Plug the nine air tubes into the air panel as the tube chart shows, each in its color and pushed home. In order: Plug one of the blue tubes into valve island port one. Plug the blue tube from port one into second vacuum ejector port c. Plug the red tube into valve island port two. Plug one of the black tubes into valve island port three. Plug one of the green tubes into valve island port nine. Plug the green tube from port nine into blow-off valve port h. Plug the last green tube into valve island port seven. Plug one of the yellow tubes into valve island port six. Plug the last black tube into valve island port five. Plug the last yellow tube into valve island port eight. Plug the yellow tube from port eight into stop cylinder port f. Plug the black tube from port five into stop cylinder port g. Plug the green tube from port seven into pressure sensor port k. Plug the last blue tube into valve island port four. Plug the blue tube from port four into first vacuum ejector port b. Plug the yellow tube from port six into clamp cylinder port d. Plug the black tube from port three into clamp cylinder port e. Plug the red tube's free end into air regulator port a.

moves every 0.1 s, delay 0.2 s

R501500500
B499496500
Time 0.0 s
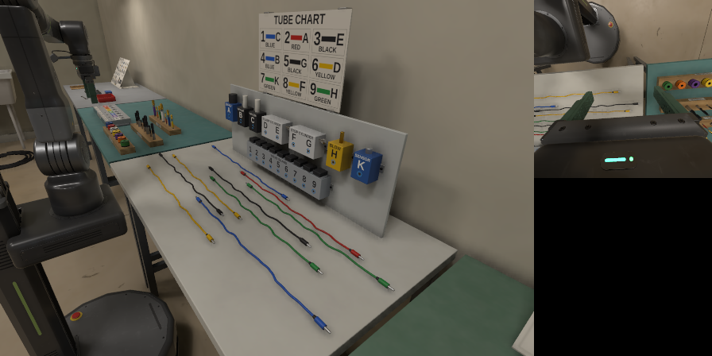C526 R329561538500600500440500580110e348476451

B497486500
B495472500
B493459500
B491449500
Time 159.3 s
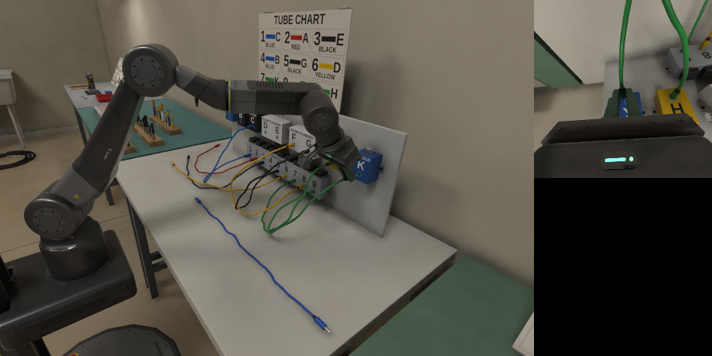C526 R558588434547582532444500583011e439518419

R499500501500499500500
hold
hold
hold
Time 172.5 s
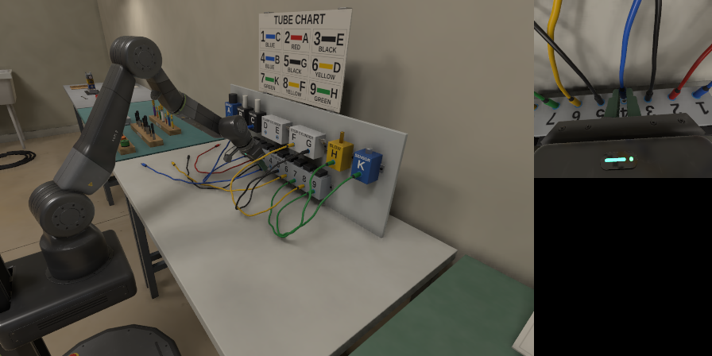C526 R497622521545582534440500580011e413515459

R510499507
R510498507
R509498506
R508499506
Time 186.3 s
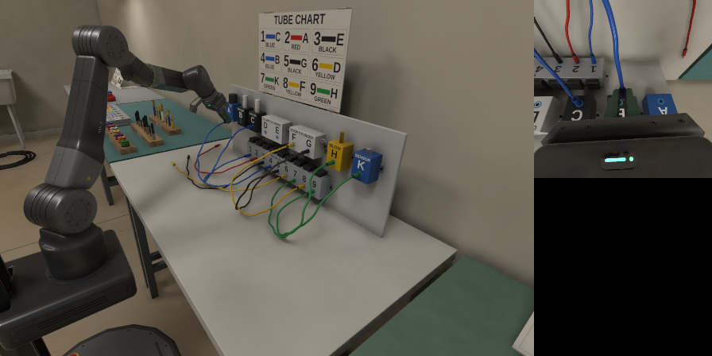C526 R458587563542582539432500573011e390510464

R504500501501503500500
hold
hold
hold
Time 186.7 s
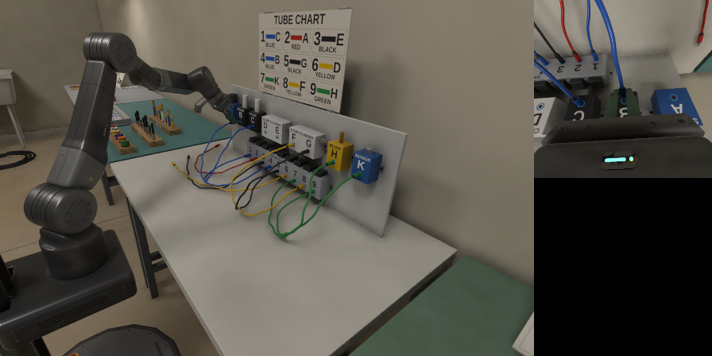C526 R463588565546582535439500580011e392513468

R502499500
R504499502
R507499503
R508498504
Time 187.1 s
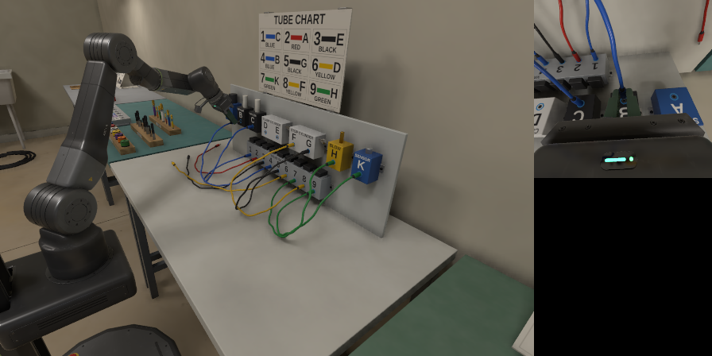C526 R463588566546581535440500580011e392513469

R509498505
R510499506
R509499505
R508499505
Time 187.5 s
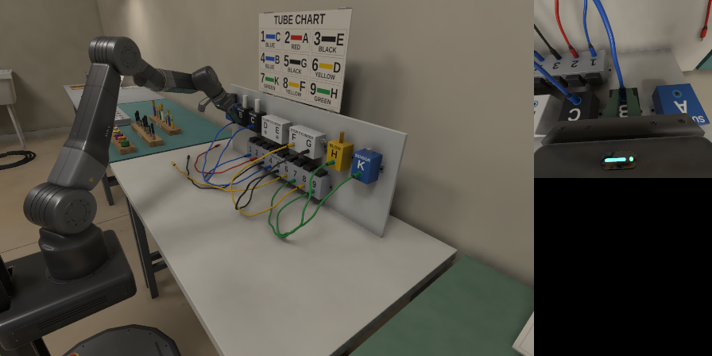C526 R466588568546582535439500580011e394515471

R508500505
R505500502
R502500500
R499500498
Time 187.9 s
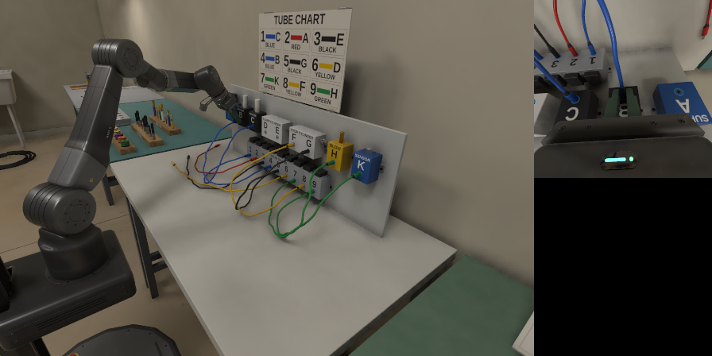C526 R467588569545582534440500580011e395517473

R498500497
hold
hold
R499499498499500500510
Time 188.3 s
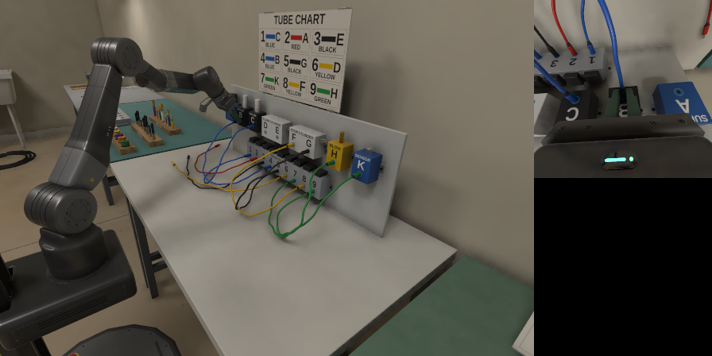C526 R467588569546581535439500580011e394516472

hold
hold
hold
R499499498
hold
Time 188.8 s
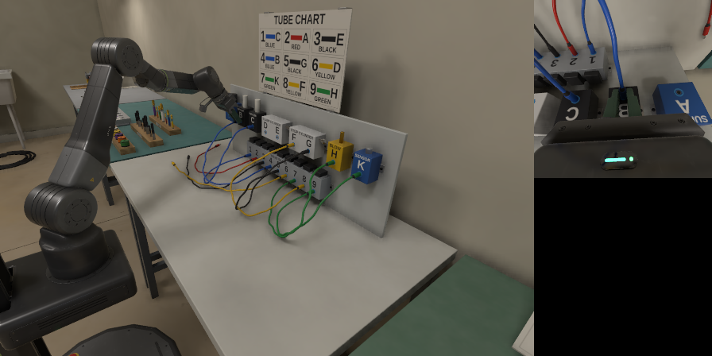C526 R467588569546581535439501580022e394516472

R498496497501499500500
R494491494501497500500
R487485491500494500500
R478482489500490500500
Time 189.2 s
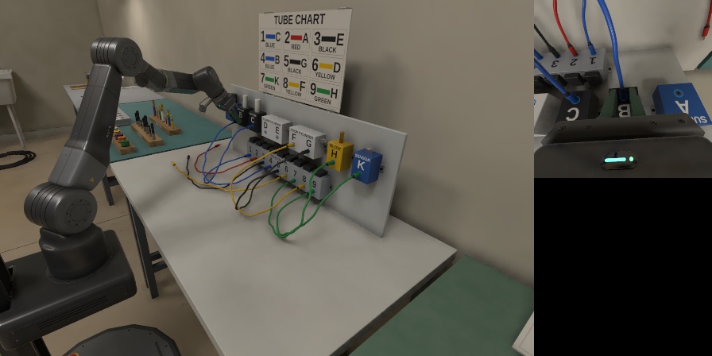C526 R466588568546581535439500579021e394516471

R473484489500486500500
R471493491500484500500
R471501496500483501500
R470506498500482501500
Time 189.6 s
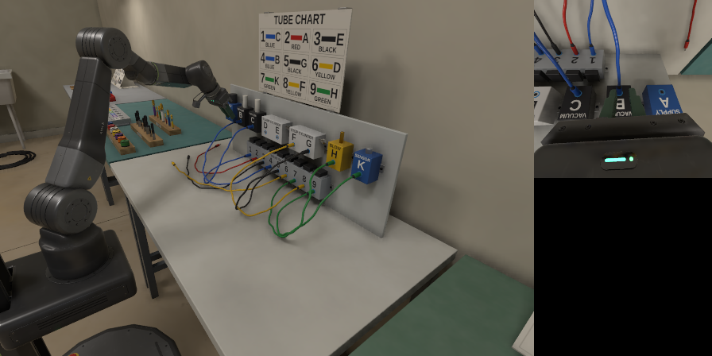C526 R458581564541581542428500570021e390509463

R470508498500481500500
R469508498500481500500
R469509498499481500500
R469511497499481500500
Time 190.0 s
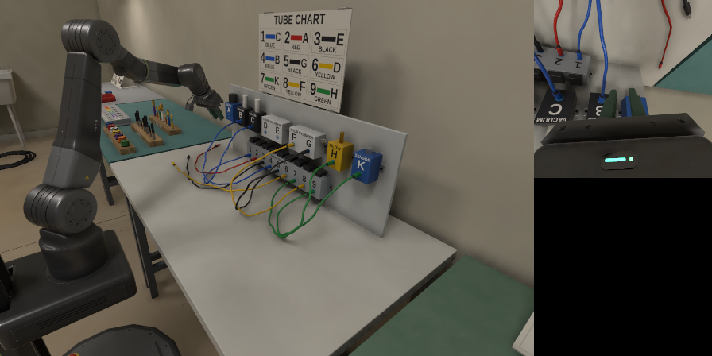C526 R445584563528581551412500548021e386505457

R469514497500482501500
R469516498500482501500
R469519497500481501500
R469521497500481500500
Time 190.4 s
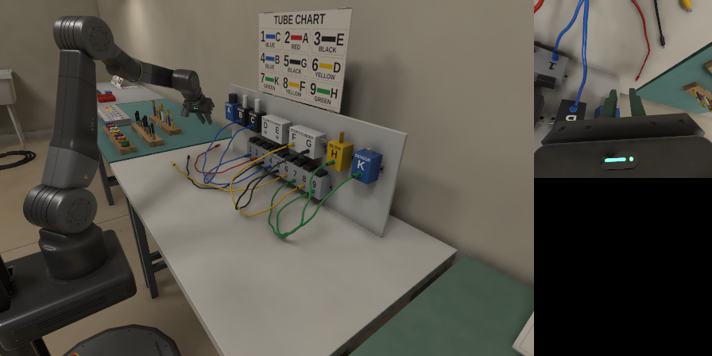C526 R432589563513582556402501522021e384504455

R469524497500481500500
R469527497500481500500
R470530496500482500500
R470531496500482500500
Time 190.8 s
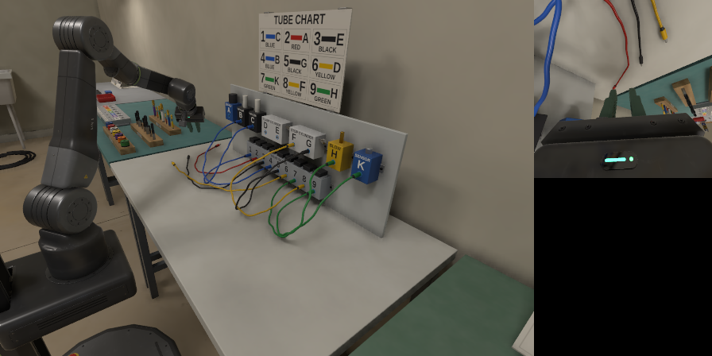C526 R418599562497582557400501493021e384504456

R469532496500481501500
R469533496499481501500
R471530496500482500500
R475526496500484500500
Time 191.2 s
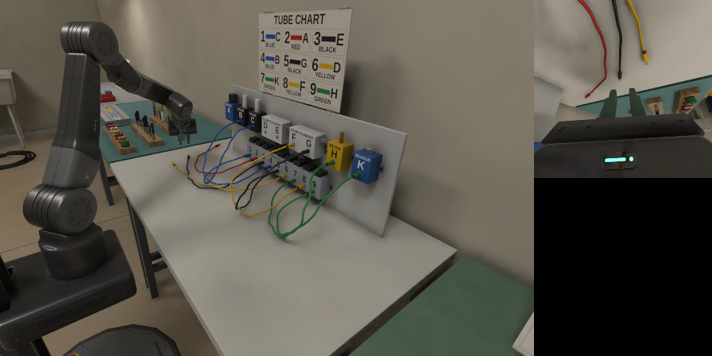C526 R405613561481582554406500466021e384507462

R481520496500488500500
R487513497500492500500
R493507497500496500500
hold
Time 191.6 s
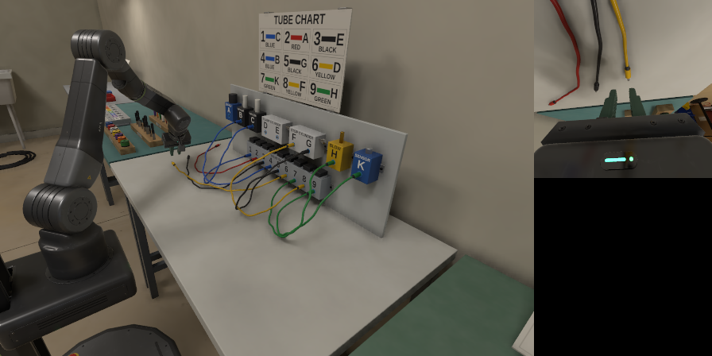C526 R395624560470582548415500447021e384512469

hold
hold
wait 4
R499505499
R498513499
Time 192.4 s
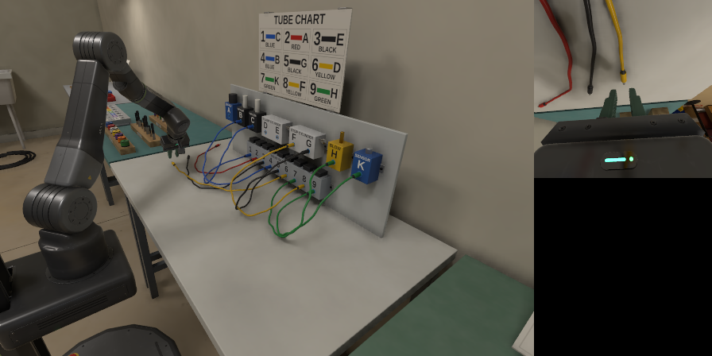C526 R393627559467582547418500443021e384513470

R498518499500501501500
R499518499
R500514499
R500509499
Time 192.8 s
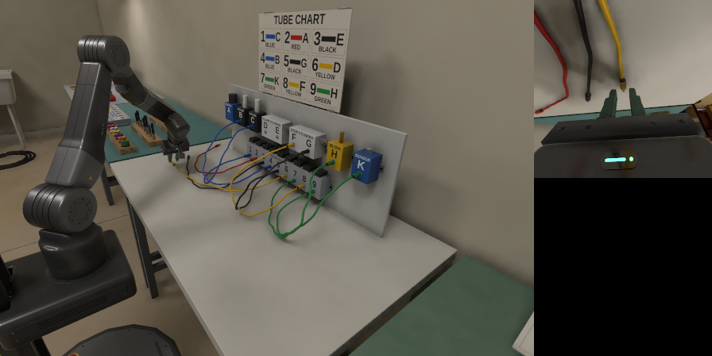C526 R392633559467582547418500443021e385515473

R499503499
hold
R500499498
R500499498501500500478
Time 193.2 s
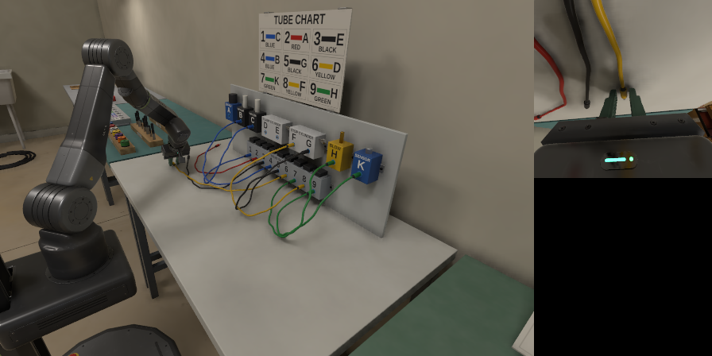C526 R392636559467582547418499443021e386517476

R500499499
hold
hold
hold
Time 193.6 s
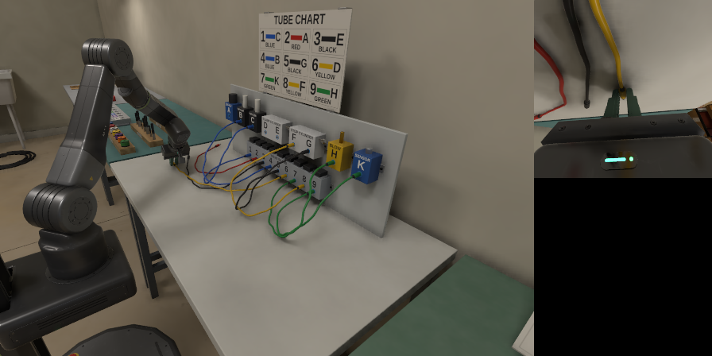C526 R392636559467582548418500443012e386517475

hold
R500490499500503500500
R502480498500506500500
R509471493500510500500
R517466487500514500500
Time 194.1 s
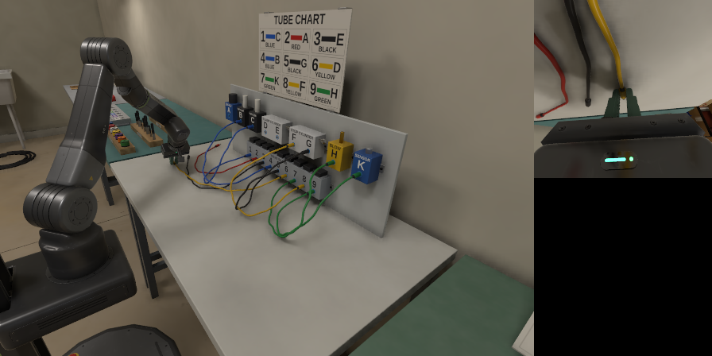C526 R392634560469582548416500446011e385516475

R526463480500517500500
R533464476500518499500
R536465474500519499500
R536466473500520500500
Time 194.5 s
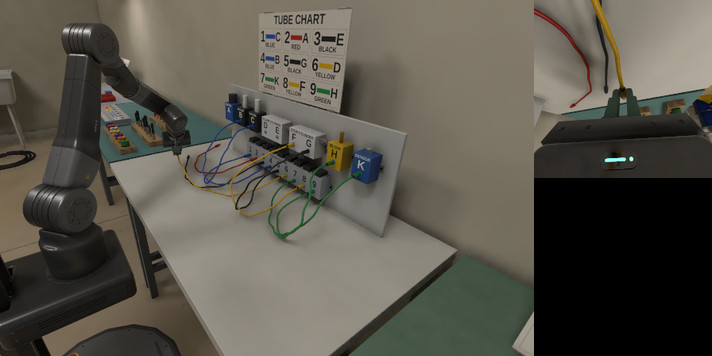C526 R401619553480582554406500465011e383508462

R536466472500520500500
R537466472499519500500
R538467473499519500500
R539469475500519499500
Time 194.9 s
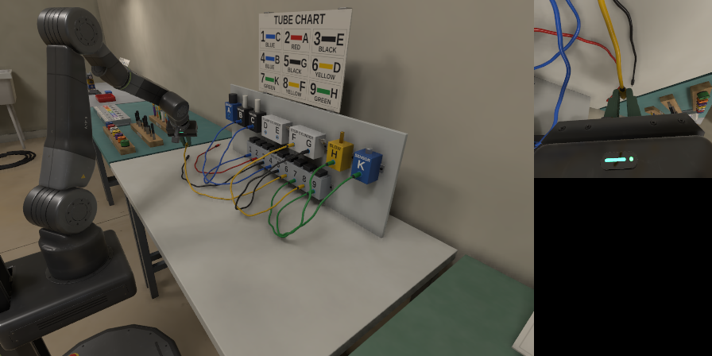C526 R417605542496582558400500494011e382500446

R541473477500519499500
R544476479500519500500
R546480482500518500500
R548484484499518499500
